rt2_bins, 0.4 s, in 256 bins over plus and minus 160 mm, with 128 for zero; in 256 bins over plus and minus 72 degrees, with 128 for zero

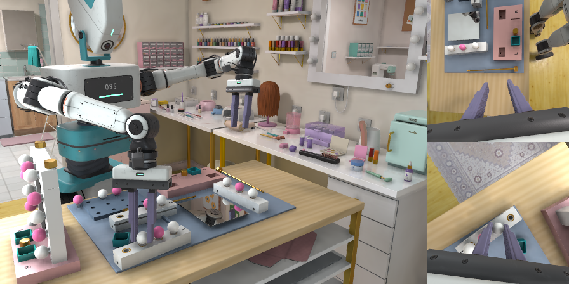R 654 -291 59, 10 -14 -98, -82 -57 0, 27. L 502 305 205, 9 -23 -97, -99 11 -11, 47. Base. Camera 1273 -780 503, -61 74 -27, 77 64 1

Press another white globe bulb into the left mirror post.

0 128 128 121 128 128 128 255 128 128 128 128 128 128 162 128 128 128
